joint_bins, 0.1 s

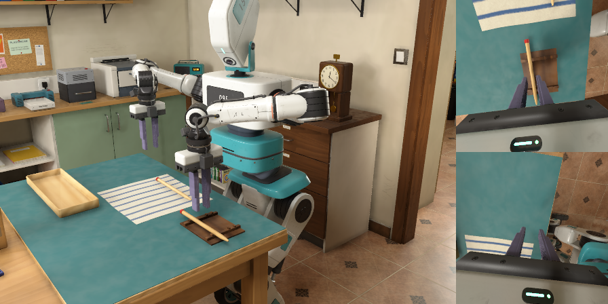R joints 122 69 -108 135 -73 91 -22, 309 -260 895, 0 0 -100, -100 6 0, 36. L joints 115 51 -114 100 105 -84 -47, 465 270 876, 0 0 -100, -100 4 0, 24. Torso joints 255. Base. Camera 1140 1180 1414, -62 -72 -32, -76 65 -1

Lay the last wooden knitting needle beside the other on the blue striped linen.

128 128 128 128 128 128 128 71 126 129 128 128 126 130 128 60 128 128 128 128
